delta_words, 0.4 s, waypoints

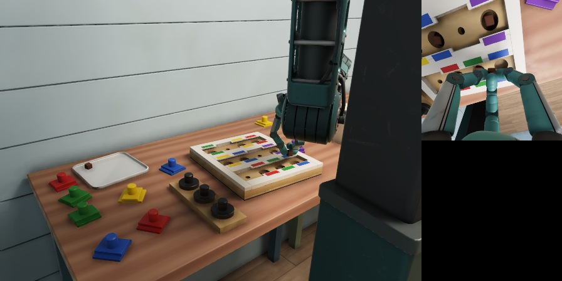R 213 343 780, -1 100 1, 96 2 -28, 11, tips 0 -16 152, 14 8 153, 9 -5 135. Base. Camera 411, 0 37 93, 100 0 0

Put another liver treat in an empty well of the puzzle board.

R right 20 down 11 away 1 tipright 1 close 11t500505498i493496497m500500500 B500500500
